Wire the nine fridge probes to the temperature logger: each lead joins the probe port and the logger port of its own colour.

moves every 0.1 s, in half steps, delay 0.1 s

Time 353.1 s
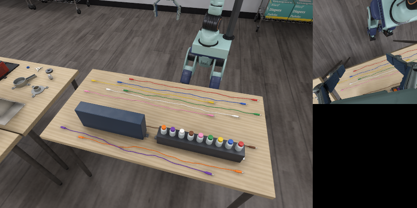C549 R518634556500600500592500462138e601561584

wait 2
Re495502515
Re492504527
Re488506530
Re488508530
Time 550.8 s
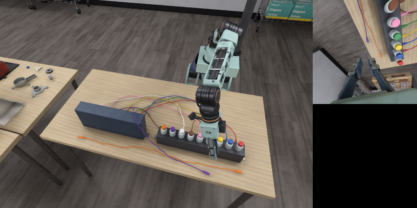C549 R558680337520593470543519588022e580601438

R497600497510500495500
R497602497513500493500
R499590497513500493500
R497572497508502496500
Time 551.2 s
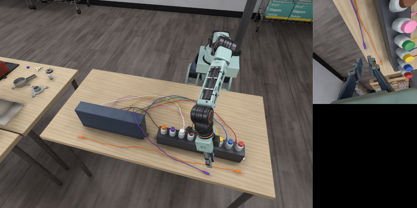C549 R558701337525595479543509590022e576614431

R499550497503502499500
R501522498501500498500
R500508500
hold
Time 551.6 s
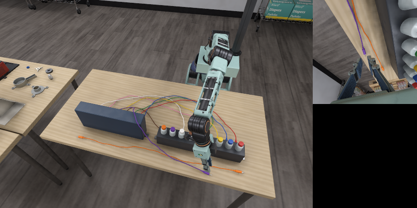C549 R557710336526595482544505590022e573625428

hold
hold
hold
R498534499
R498566499499502502500
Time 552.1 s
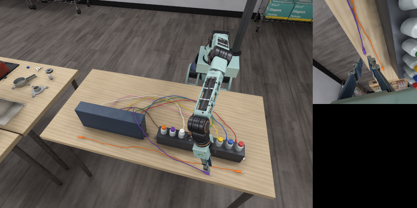C549 R557710336526595481544505590022e573625428

R498570499
R500542500
R499528502
R500520500
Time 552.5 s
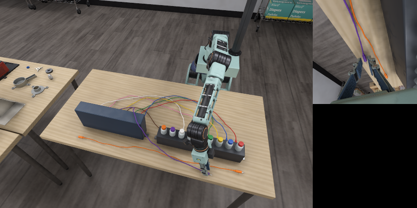C549 R557722336525595481545506589022e572630427

R500510500
hold
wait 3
R500502500500500500478
hold
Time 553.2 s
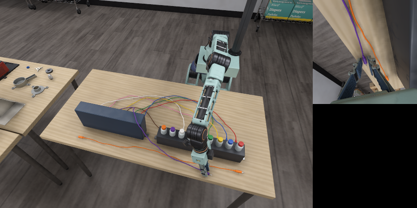C549 R557725336525595481545506589022e572631427

hold
hold
hold
hold
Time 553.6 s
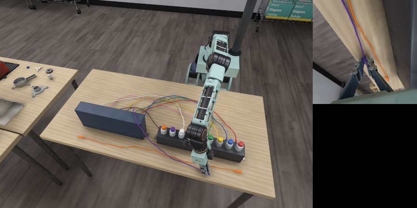C549 R557725337525595481545506589011e572631427

R498488499
R496466501
R490440505e505468506
R485418508501502498500
